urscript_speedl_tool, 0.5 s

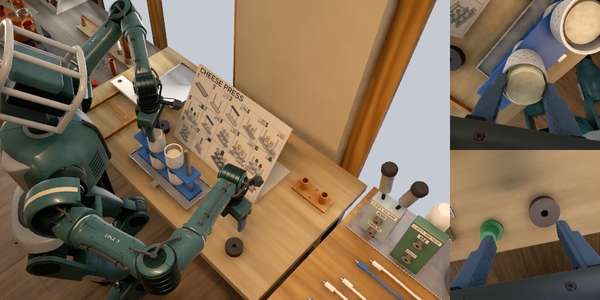R 17 1084 603, -1 100 0, 70 1 -72, 73. L -227 1026 885, -1 100 1, -26 1 -96, 45. Base. Camera 1213, 0 78 62, 100 0 0

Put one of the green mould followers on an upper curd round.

speedl(in_tool([0.000, 0.000, 0.000, 0.00, 0.00, 0.00]), a=5) # right
rq_move(85) # right
speedl(in_tool([0.000, 0.000, -0.001, 0.00, 0.00, 0.00]), a=5) # left
rq_move(108) # left
set_base([0.000, 0.000, 0.000])
